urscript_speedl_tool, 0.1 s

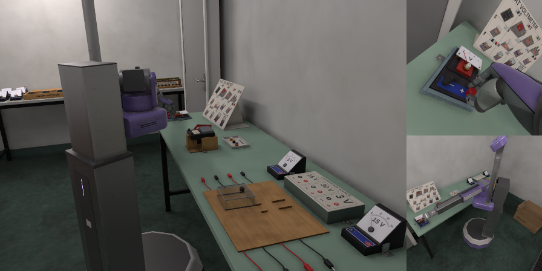R -268 558 2257, 0 100 0, 99 0 10, 15, tips 16 33 122, 24 62 123, 6 64 124, -8 29 64, -17 31 57. Base. Camera 606, -1 31 95, 100 4 0

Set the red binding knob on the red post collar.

speedl(in_tool([0.003, 0.003, -0.003, -0.01, -0.03, -0.45]), a=5)
rq_move(212)
set_thumb([0.000, 0.000, 0.000])
set_index([0.000, 0.000, 0.000])
set_middle([0.000, 0.000, 0.000])
set_ring([0.000, 0.000, 0.000])
set_little([0.000, 0.000, 0.000])
set_base([0.000, 0.000, 0.00])
